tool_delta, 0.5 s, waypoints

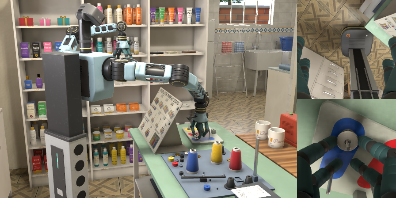R 286 629 1704, 0 100 0, -51 0 86, 25, tips 19 -19 131, 19 22 131, -19 13 129, -19 -13 129. L -169 254 2067, 0 100 0, 77 0 -64, 112, tips 19 66 131, 19 -66 131, -19 -66 131, -19 66 131. Base. Camera 672, 0 24 97, 100 1 0

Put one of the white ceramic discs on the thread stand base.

R500500513500500500485t500506498i500490497m500500501r500500501 L500500500 B500500500
